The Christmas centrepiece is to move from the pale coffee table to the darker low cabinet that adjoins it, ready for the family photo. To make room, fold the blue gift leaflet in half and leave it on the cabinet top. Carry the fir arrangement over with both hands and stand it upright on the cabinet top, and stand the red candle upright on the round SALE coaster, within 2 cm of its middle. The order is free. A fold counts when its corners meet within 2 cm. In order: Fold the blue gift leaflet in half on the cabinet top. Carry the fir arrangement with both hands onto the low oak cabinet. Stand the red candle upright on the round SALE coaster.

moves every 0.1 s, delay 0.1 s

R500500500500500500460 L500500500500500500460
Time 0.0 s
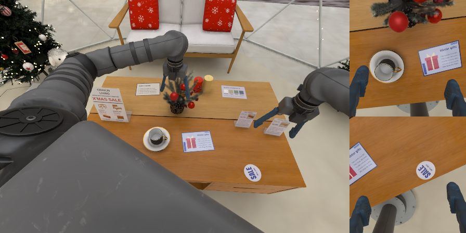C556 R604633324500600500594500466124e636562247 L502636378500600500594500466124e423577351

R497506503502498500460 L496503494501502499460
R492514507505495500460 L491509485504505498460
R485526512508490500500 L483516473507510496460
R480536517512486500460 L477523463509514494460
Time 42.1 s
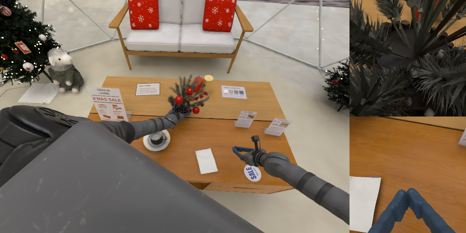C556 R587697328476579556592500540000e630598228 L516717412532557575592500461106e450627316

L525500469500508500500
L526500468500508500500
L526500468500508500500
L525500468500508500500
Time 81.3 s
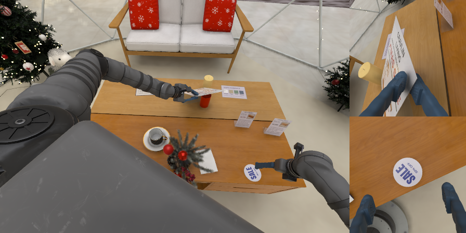C556 R617680294507598519594500467110e629604201 L537668403576555535489563423005e432575354

L525495476496511501500e491538481
L525493476495509501500e499527487
L524493478494508500500e504518493
L519494481494506500500e505512496
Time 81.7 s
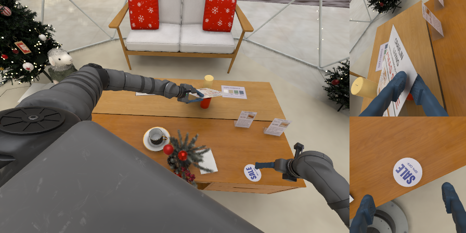C556 R617680294507598519594500467110e629604201 L545667399579556527481563425006e430586349

hold
L507498489495503500500
hold
hold
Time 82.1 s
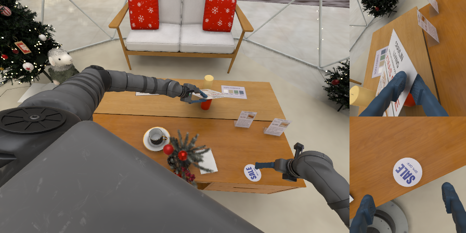C556 R617680294507598519594500467110e629604201 L548666396580556523479562424006e431588349

hold
hold
hold
hold
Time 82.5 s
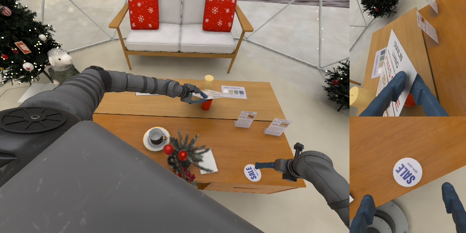C556 R617680294507598519594500467110e629604201 L548665396580556523479562424006e431588349

hold
hold
hold
hold
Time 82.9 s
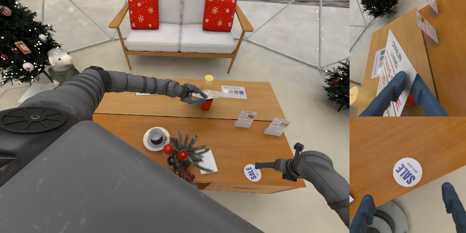C556 R617680294507598519594500467110e629604201 L548666396580556523479561424005e431588349

L497501500494502500500
L493499504492503498500
L487498508489504495500
L484497512487505493500
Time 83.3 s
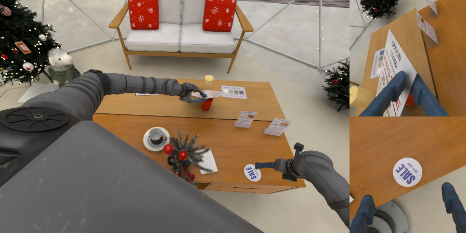C556 R617680294507598520594500467110e629604201 L547665397581555520478560423005e430590347

L481497514485506492500
L480498516484507491500
L480499515484507491500
L480500514484508491500
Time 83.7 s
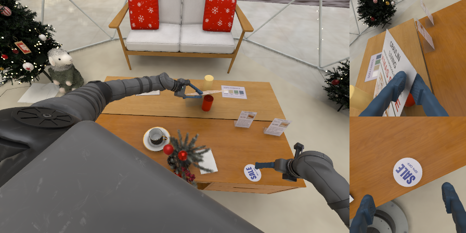C556 R617680294507598520594500467110e629604201 L541664402586550509479552417006e430598342

L482500507483509491500
L484499500483510491500
L488497492484510493500
L492495488486508495500
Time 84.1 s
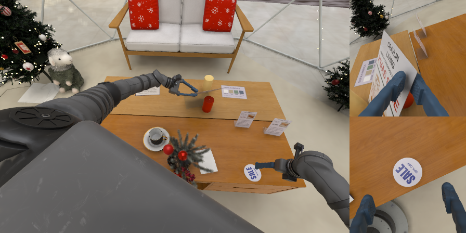C556 R617680294507598519594500467110e629604201 L535664405591541495476542412009e438600343

L496495488489506497500
hold
hold
hold
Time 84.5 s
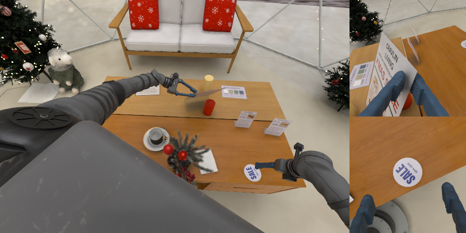C556 R617680294507598519594500467110e629604201 L534663403592537488474535410009e443600344

hold
L500500496
hold
hold
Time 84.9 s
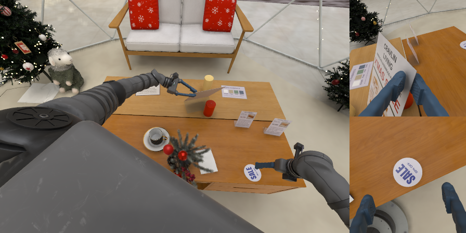C556 R617680294507598519594500467110e629604201 L534663403592537487473535410008e443600344

hold
hold
hold
hold
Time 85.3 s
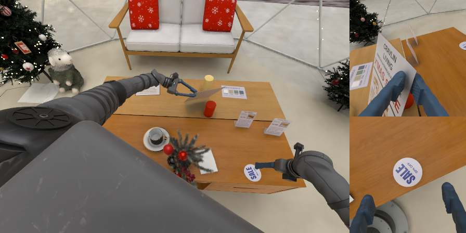C556 R617680294507598519594500467110e629604201 L534663403592536486473535410008e443600344

hold
hold
hold
L500497498
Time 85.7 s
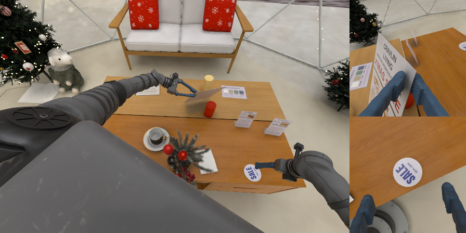C556 R617680294507598519594500467110e629604201 L534663402592536486473534410008e444600344

L499495496
L499493492498503500500
L499492486498505500500
L500493481498506499500
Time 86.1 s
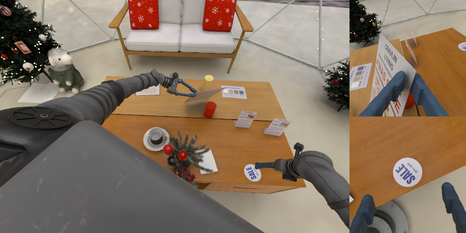C556 R617680294507598519594500467110e629604201 L533662401592536486472534410007e442600344

L500495477497507499500
L501496474497507499500
L501497474
L502497473497506500500
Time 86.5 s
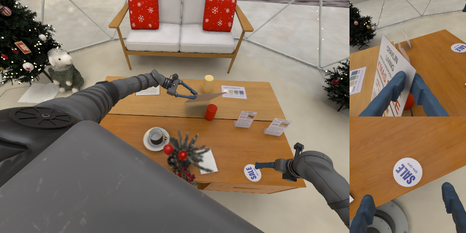C556 R617680294507598519594500467110e629604201 L533661395591536481468535412007e437600343

L502497473
L502497476497505499500
L502498479497505499500
L501498486
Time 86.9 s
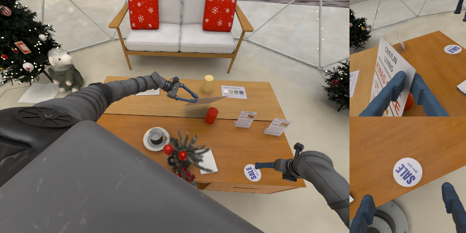C556 R617680294507598520594500467110e629604201 L534660388591536479465535413007e431600341

hold
hold
hold
hold
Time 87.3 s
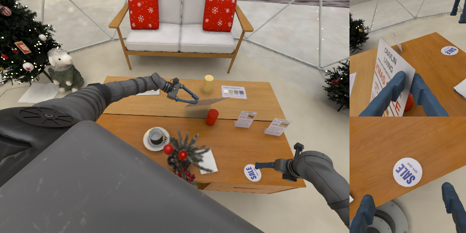C556 R617680294507598519594500467110e629604201 L534660385591536477464535413007e429600341

hold
hold
hold
hold
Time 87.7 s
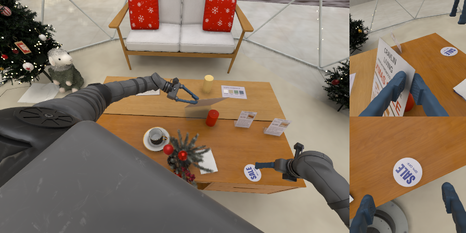C556 R617680294507598519594500467110e629604201 L534660385591535476464535413007e430600341

hold
hold
L501501498498501501500
hold
L499501498
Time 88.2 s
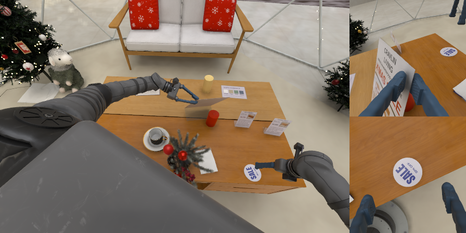C556 R617680294507598519594500467110e629604201 L534659385591535476464535413006e430600341

L496501498498501499500
L492500497498501498500
L488500495498501496500
L486499493498502494500
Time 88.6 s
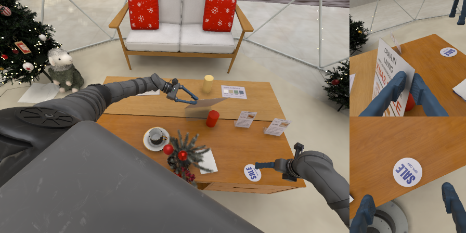C556 R617680294507598519594500467110e629604201 L533660385591534476464535413006e429601340

L486498490498503494500
L488498485498504495500
L491498481497505496500
L495498477497505497500
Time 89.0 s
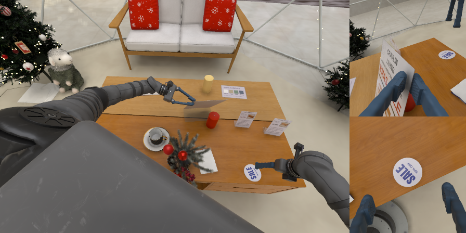C556 R617680294507598520594500467110e629604200 L529660382593528475466537414006e426602338

L498498476497505498500
L501498474
L501498474498505499500
L501498475
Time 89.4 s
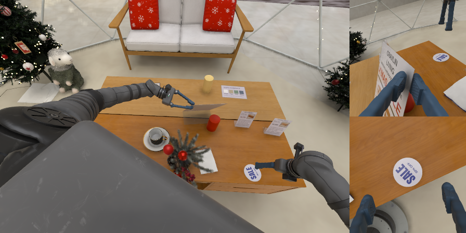C556 R617680294507598519594500467110e629604201 L528660375592527473464538415006e422603336

L501498477
L501498481497504499500
hold
L501499493
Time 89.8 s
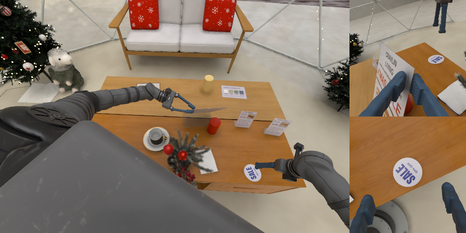C556 R617680294507598519594500467110e629604201 L528660368592526471462539416006e418603334

L501499496
hold
hold
hold
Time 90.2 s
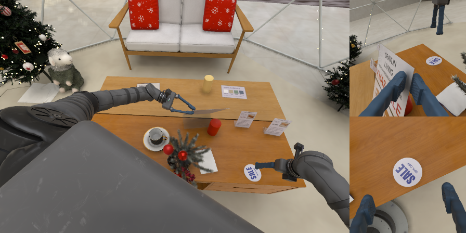C556 R617680294507598519594500467110e629604201 L528659367592526470462538416006e418603334

hold
hold
hold
hold
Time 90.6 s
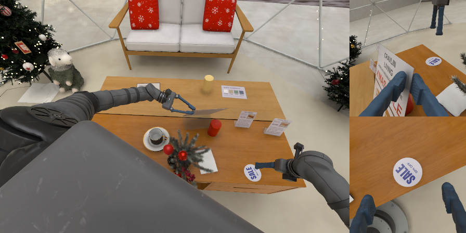C556 R617680294507598519594500467110e629604201 L528659367592525469461538416006e418603334

hold
hold
L499501503497498499500
L498502508496495498500
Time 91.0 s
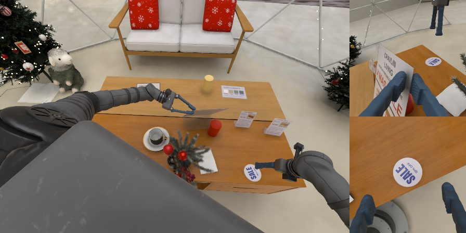C556 R617680294507598519594500467110e629604201 L528659367592525469461538416006e418603334

L497504514494492496500
L496505518493489495500
L496506521493487494500
L496506522493486494500
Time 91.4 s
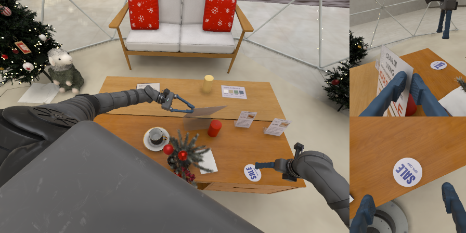C556 R617680294507598520594500467110e629604201 L527660370595519475470535411005e419606332

L495505522493486494500
L495504522493486494500
L495504521494486494500
L495503521494486494500
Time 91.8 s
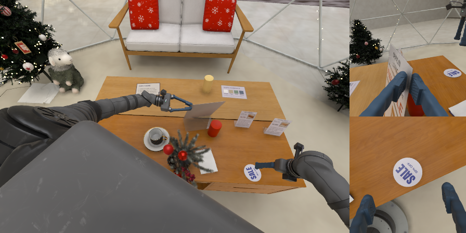C556 R617680294507598520594500467110e629604201 L526661377599510488486529405004e419610328

L495503520494487494500
L495502520494487494500
L496502518495489494500
L497501514496491495500
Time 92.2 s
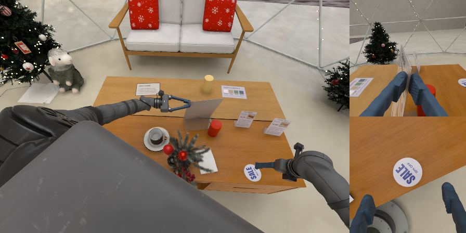C556 R617680294507598519594500467110e629604201 L524663384600503503502522403003e420614324

L498501509497494497500
hold
L499501502
L499501501500499500500
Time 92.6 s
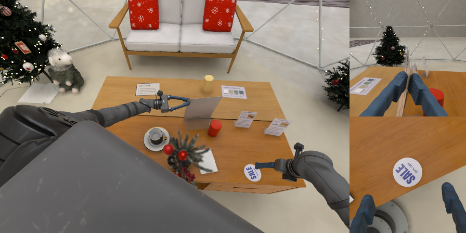C556 R617680294507598519594500467110e629604201 L523663387599499511511518402003e422616322

hold
hold
hold
L500500500501500499500
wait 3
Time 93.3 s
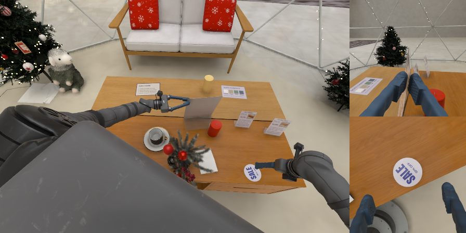C556 R617680294507598519594500467110e629604201 L523662388599499511512518402003e422616322

L500500500499500500538
hold
hold
hold
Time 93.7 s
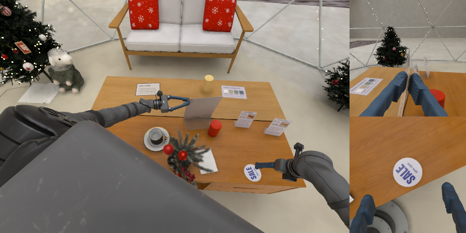C556 R617680294507598519594500467110e629604201 L523663388599498511512518402003e422616322

hold
hold
hold
hold
